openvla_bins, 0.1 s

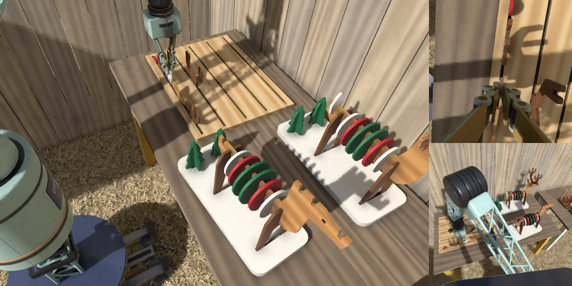R -189 -311 1273, -1 64 76, 89 -34 29, 7. Base. Camera 875, 1 -65 -76

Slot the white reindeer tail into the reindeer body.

128 126 126 128 128 128 0 128 128 128
